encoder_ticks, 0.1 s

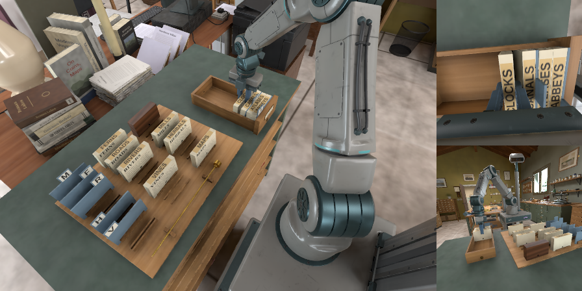R joints 61 39 23 102 -21 43 -115, 430 -364 73, 0 -1 -100, -100 3 0, 20. Torso joints 565. Base. Camera 156 260 697, 32 -50 -81, -86 -52 -2
2745,2493,2307,3209,1804,2533,735,20,565,0,0,2048

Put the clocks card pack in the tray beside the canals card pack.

2743,2497,2305,3208,1802,2533,737,0,565,0,0,2048
